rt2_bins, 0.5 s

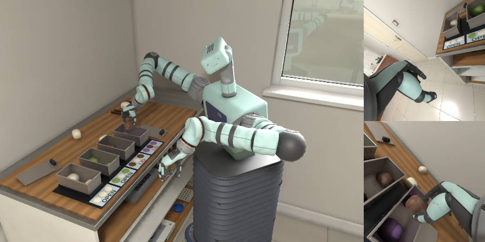R 458 -274 133, 1 0 -100, 66 -75 0, 21, tips 13 15 104, 12 61 105, 5 37 56. L 461 270 185, 0 0 -100, -100 0 0, 26, tips 13 -13 105, 12 -65 105, 6 -37 62. Base. Camera 765 1055 849, -36 -81 -47, -91 41 -1

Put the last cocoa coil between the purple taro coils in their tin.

0 127 127 95 128 130 130 234 127 129 128 128 128 128 128 128 128 128 128 128 128 128 128 175 128 128 128 128 128 128 128 128 128 128 128 128
